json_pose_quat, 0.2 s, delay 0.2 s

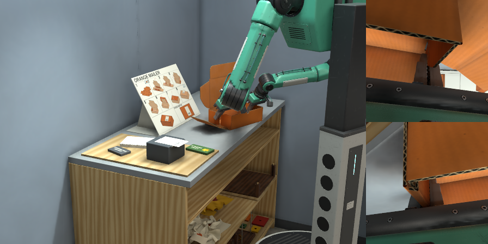R 499 -32 32, 53 5 -84, -9 100 0, 9. L 484 196 45, 58 10 -81, -14 99 1, 2. Base. Camera -1298 1627 730, 79 -54 -30, -57 -82 0
{"right": {"position": [0.499, -0.032, 0.032], "rotation": [0.278, -0.045, 0.959, 0.015], "gripper": 0.009}, "left": {"position": [0.484, 0.196, 0.045], "rotation": [0.308, -0.067, 0.949, 0.029], "gripper": 0.002}, "base": [0.000, 0.000, 0.000]}

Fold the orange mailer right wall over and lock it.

{"right": {"position": [0.499, -0.031, 0.015], "rotation": [0.274, -0.041, 0.961, 0.014], "gripper": 0.006}, "left": {"position": [0.484, 0.195, 0.043], "rotation": [0.305, -0.064, 0.950, 0.030], "gripper": 0.000}}
